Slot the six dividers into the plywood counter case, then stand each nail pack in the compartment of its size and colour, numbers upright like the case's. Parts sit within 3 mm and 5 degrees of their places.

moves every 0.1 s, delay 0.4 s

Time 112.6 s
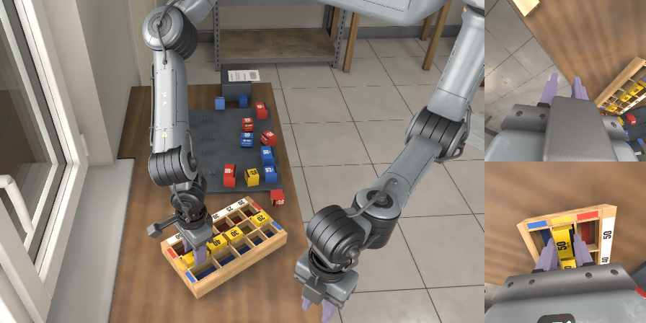C542 R474729420500600500440500580039e463612477 L537692362500600500423500563030e597640428

R500493500
R500485500
R500477502
R502473507500499500511
R506481521500495500500
R510492537501492500500
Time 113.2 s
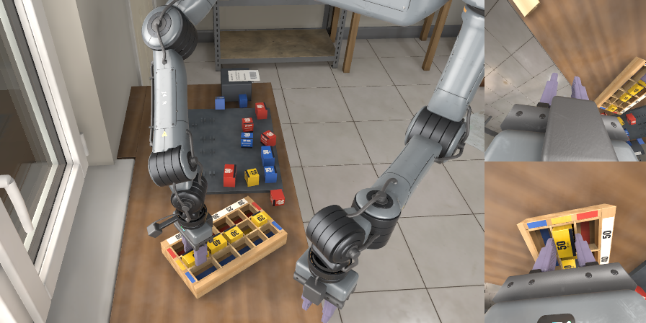C542 R474727420500600500440500580038e461611478 L537692362500600500423500563030e597640428

R515499552501490500500
R517501560500488500500
R518501564500486500500
R518500563500486500500e486492539
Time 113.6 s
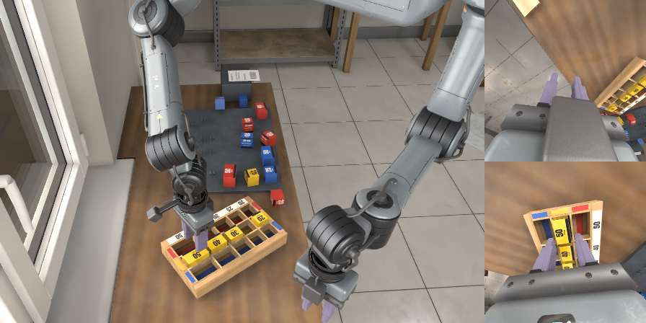C542 R476718426500600500436500577048e453608487 L536692362500600500423500563030e597640428

R518500562500487499500
R518500562500487499500
R518501563500487500500
R518501563500486500500
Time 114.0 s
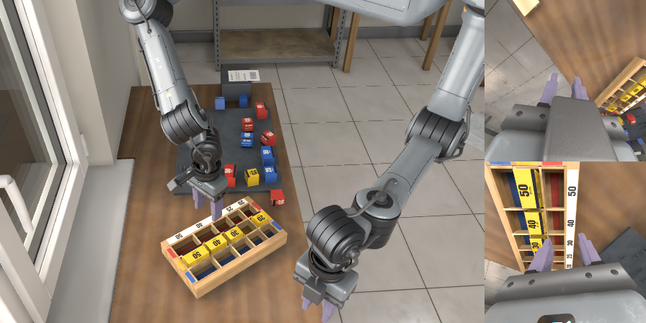C542 R483718453499600500423499563049e446606505 L536692362500600500423500563030e597640428

R518500562500486500500
R518500562500487500500
R518501562500487500500
R518500562500487500500e507492542
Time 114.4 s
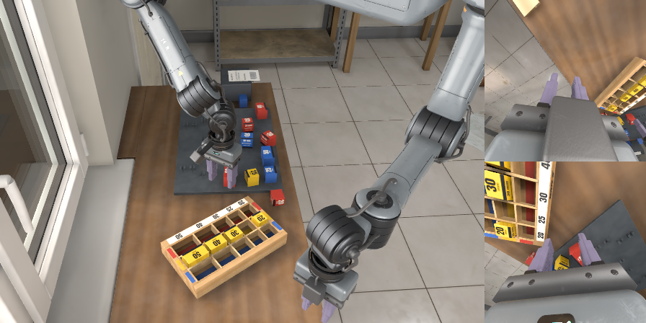C542 R491718480500600500411500546049e443602523 L536692362500600500423500563030e597640428

R518500562500487500500e512493547
R517501561500487500500e515493545
R514502550499488500500e514496533
R510504538499491500500e512499522
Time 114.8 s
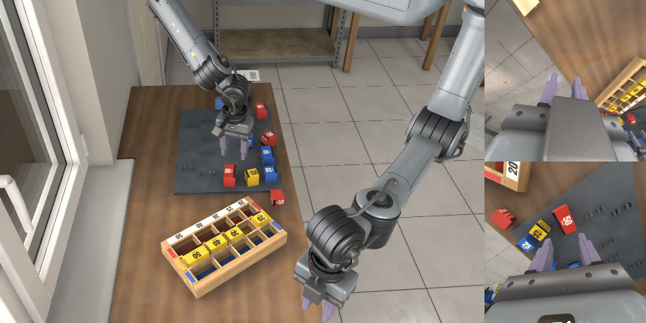C542 R499718508499600500404500527049e444598540 L536692362500600500423500563030e597640428

R505509522500495500500e509503512
R502511509500498500500e506507503
R501508501e503505499
hold
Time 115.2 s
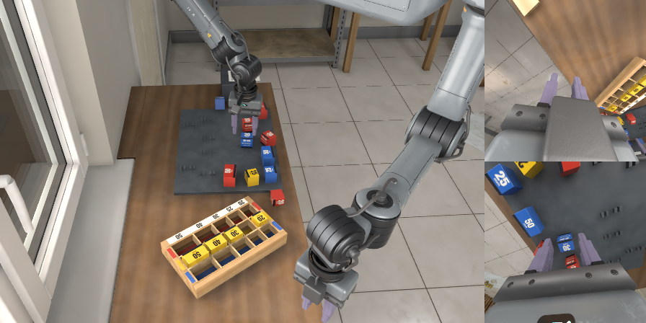C542 R506718533500600500400500509049e450596555 L537692362500600500423500563030e597640428

hold
hold
hold
R500504499500499500500
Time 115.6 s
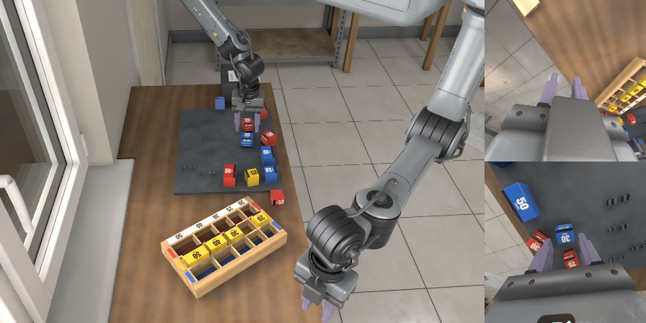C542 R507722537500600500400500506049e452598556 L537692362500600500423500563030e597640428

R499509500
R500516500
R500521500500500500497
R501516499
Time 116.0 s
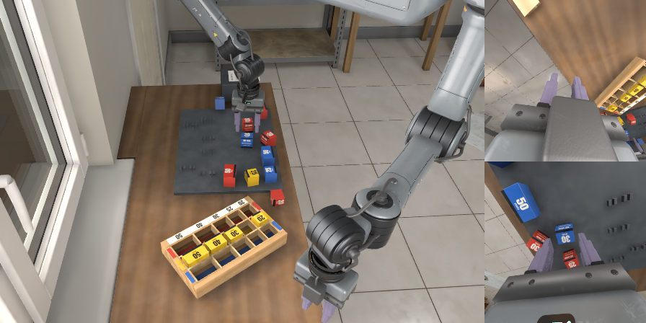C542 R507722537500600500400500506049e452599555 L536692362500600500423500563030e597640428

R500508500
R499503501
hold
R501500500500500500497
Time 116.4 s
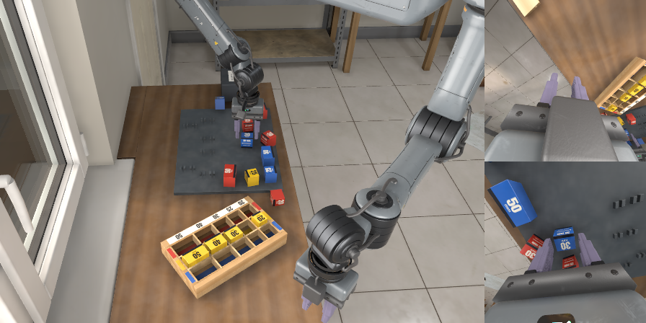C542 R507730537500600500400500505049e454604553 L537692362500600500423500563030e597640428

hold
R500500500500500500497
hold
R500500499500500500497
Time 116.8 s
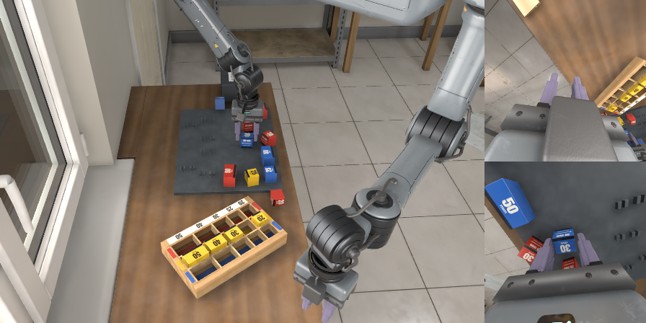C542 R507731537500600500400500505043e454604553 L536692362500600500423500563030e597640428

R500500500
R500500500500500500497
hold
R500499500
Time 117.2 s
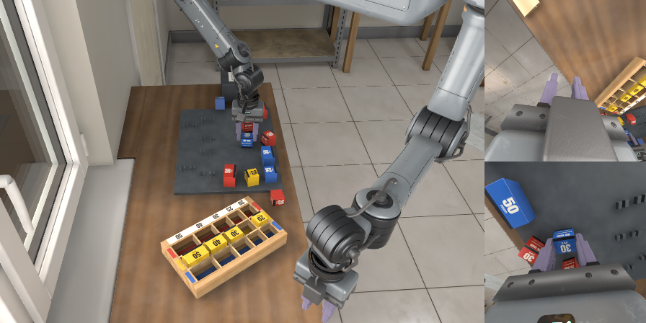C542 R507731537500600500400500505038e454604553 L536692362500600500423500563030e597640428

R500493500
R500485500
R499472500
R499460498500501500500
R499462490500507500500
R499472479500514500500
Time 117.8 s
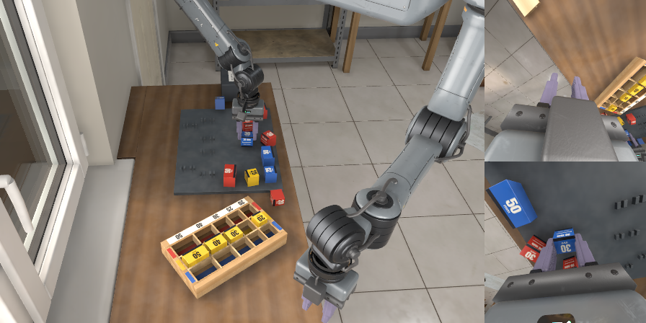C542 R507727537500600500400500505037e453602554 L537692362500600500423500563030e597640428

R499485463500523500500
R499495451500531500500
R498500443500536500500
R498500441500537500500
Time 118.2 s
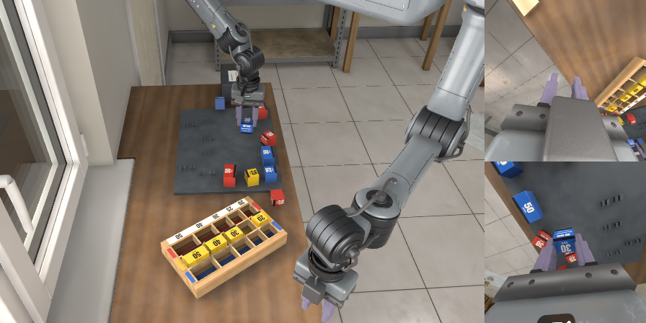C542 R507712532500600500401500516037e450592558 L536692362500600500423500563030e597640428

R498500442500538500500
R498500443500538500500e508531470
R498500443500538500500e511533467
R497500443500538500500
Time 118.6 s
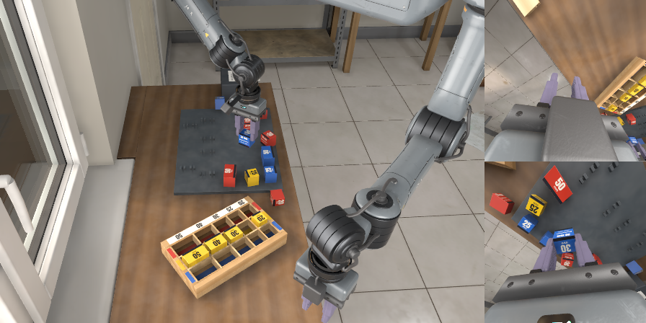C542 R506711508500600500422500563037e450600551 L536692362500600500423500563030e597640428

R498500444501538499500
R498500444501538500500
R498500443500538500500
R498500443500538500500
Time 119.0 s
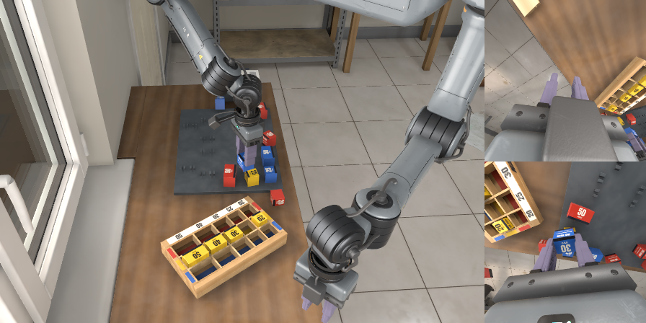C542 R505711482500600499469501595037e455614537 L536692362500600500423500563030e597640428

R498500443501538500500
R498499442500537500500
R498500445500535501500
R498503452500532501500
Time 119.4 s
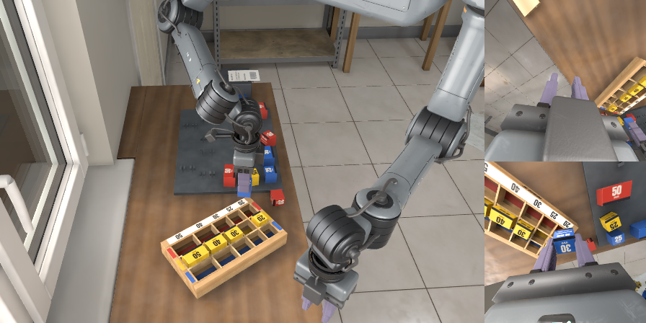C542 R504711457500600500527500596037e466626521 L536692362500600500423500563030e597640428

R499511467500523500500
R499518482500513500500
R499515493
R500507498
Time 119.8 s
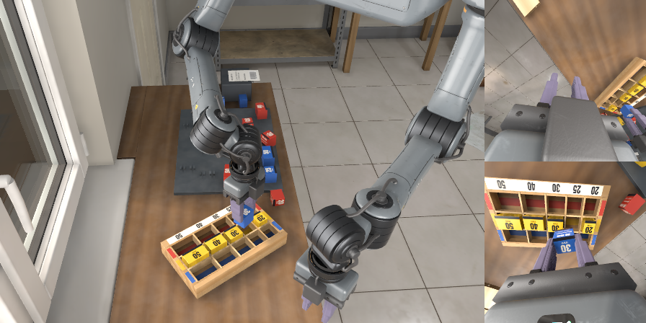C542 R503711433500600500573500569037e476631502 L536692362500600500423500563030e597640428

R500502500499500500500
hold
hold
R500500500
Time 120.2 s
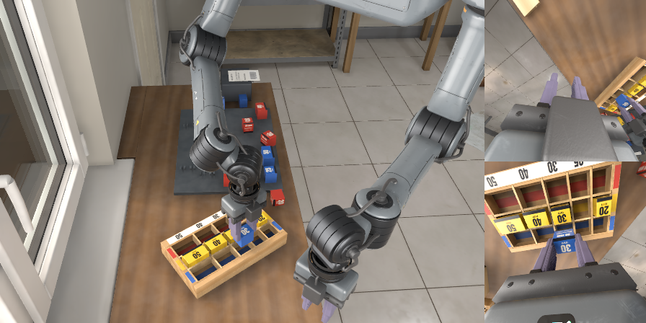C542 R503717428500600501580499560037e478632498 L536692362500600500423500563030e597640428

hold
hold
hold
R500501500
R499504500
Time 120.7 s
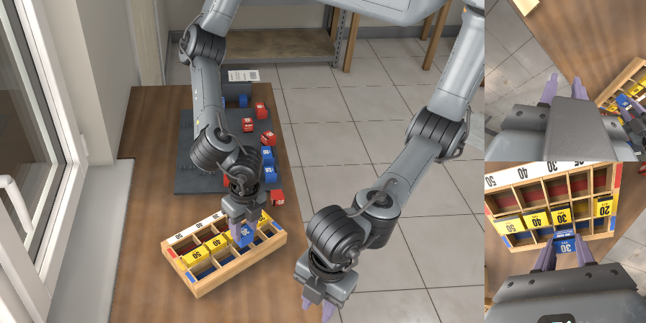C542 R503718428500600500580500560037e478632499 L536692362500600500423500563030e597640428

R499511500
R500516500
R501519500
R500519500
R499515500
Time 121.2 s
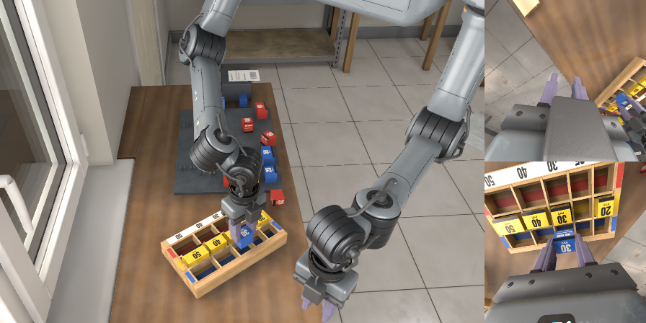C542 R503720428500600500580500560037e478632498 L536692362500600500423500563030e597640428

R500509500
R500504500
R500501500500500500505
hold
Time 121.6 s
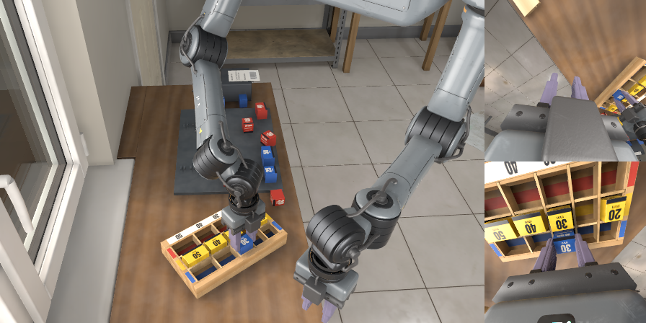C542 R503728428500600500580500560037e479632497 L536692362500600500423500563030e597640428

hold
hold
hold
R500500500
hold
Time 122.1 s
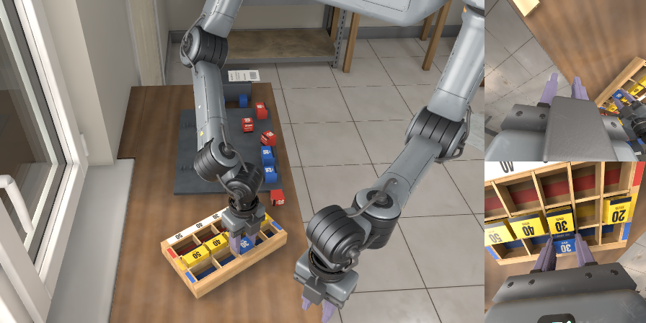C542 R503729428500600500580500560037e479632497 L537692362500600500423500563030e597640428

hold
R500493500
R500485500
R500477502
R501473508500498500517
R502480522500495500500
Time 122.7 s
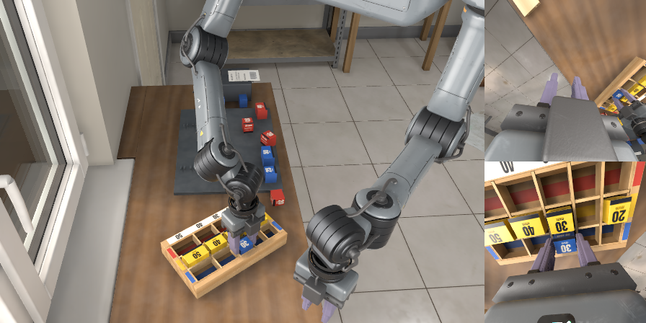C542 R503729428500600500580500560042e479632497 L536692362500600500423500563030e597640428

R504492538500492500500
R506499554501489500500
R507501562501488500500
R507501564500487500500e479485549
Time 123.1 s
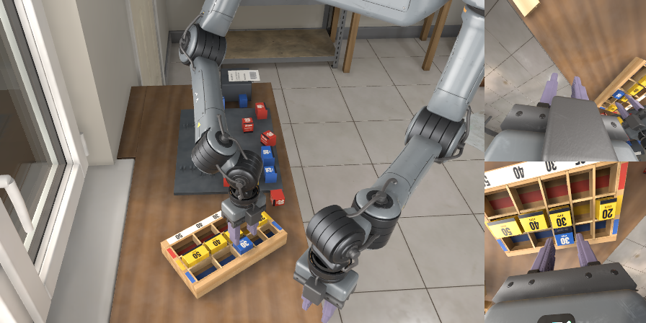C542 R503718430500600499579500561042e477632503 L536692362500600500423500563030e597640428

R508500565500486500500e477480547
R508500565500486500500
R508501565500487500500
R507500564500487499500
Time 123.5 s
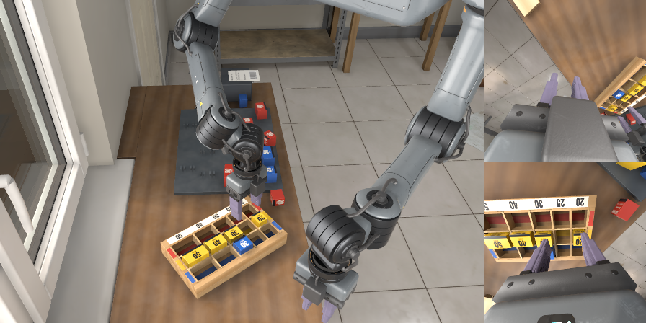C542 R506718454500600500568500574059e470629523 L537692362500600500423500563030e597640428

R507500565500487499500
R507500564500487500500
R508500564500487500500
R508500564500486500500
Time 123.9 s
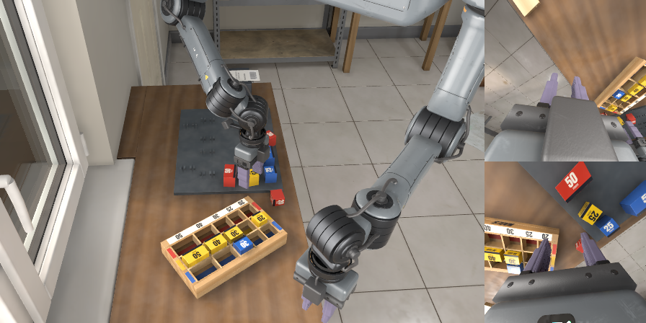C542 R510718484500600500551500586059e460617543 L537692362500600500423500563030e597640428

R507500564499486500500
R506501563499487500500
R506501564500487500500
R507500563499486500500e504492513
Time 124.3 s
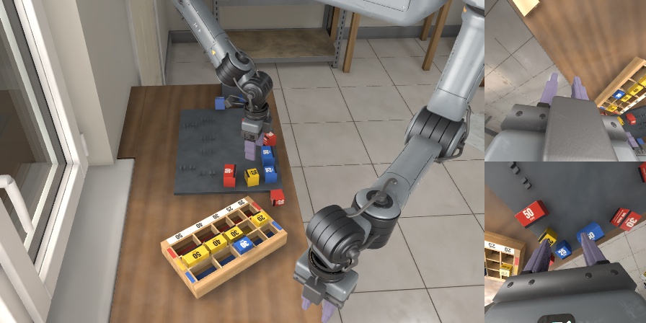C542 R513717513500600501532499595059e456604555 L536692362500600500423500563030e597640428

R507500564499486501500
R507500564500487501500
R507500562500488500500
R506502553500489500500
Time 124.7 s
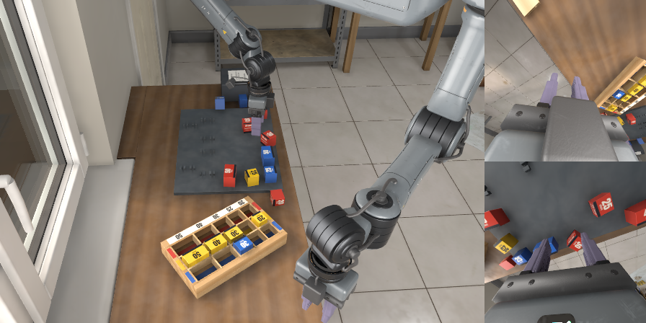C542 R516718541501600501512499599059e457599563 L536692362500600500423500563030e597640428

R504504541500491500500e512502510
R503508523500495500500e511504507
R501511510
R500509502
